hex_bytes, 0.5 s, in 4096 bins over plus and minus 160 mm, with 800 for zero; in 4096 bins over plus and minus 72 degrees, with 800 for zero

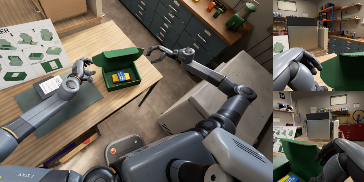R 220 639 536, -68 69 -25, -57 -29 77, 38, tips 17 19 123, 26 74 124, 6 74 125, -15 74 121. L -127 646 420, 47 73 49, 47 27 -84, 38, tips 17 -19 124, 26 -74 125, 6 -74 124, -15 -74 121. Base. Camera 1645, 18 89 41, 98 -20 0

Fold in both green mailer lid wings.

68EB3F78F79185DA6D9A98008008008008008008008008008008008007E55148716B090874C9B1800800800800800800800800800800800800800800800
